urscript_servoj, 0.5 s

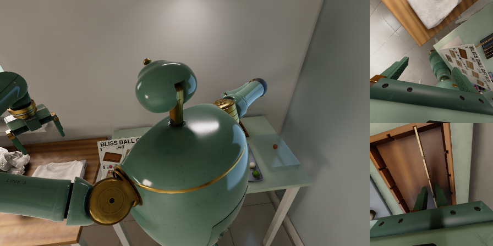R joints 71 90 -107 77 -95 60 -85, 279 -648 43, 1 0 -100, 79 -62 0, 20. L joints 137 51 -112 101 160 -121 88, 425 277 433, 0 0 -100, 0 -100 0, 110. Torso joints 415. Base. Camera -295 303 891, 56 -56 -61, -72 -69 -3
servoj([1.2471, 1.5683, -1.8747, 1.3389, -1.6588, 1.0429, -1.4845]) # right
rq_move(208) # right
servoj([2.3973, 0.8837, -1.9550, 1.7549, 2.7850, -2.1080, 1.5356]) # left
rq_move(0) # left
set_torso([0.415])
set_base([0.000, 0.000, 0.0000])

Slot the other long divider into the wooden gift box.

servoj([1.2936, 1.5919, -1.7644, 1.5272, -1.8609, 1.2179, -1.4591]) # right
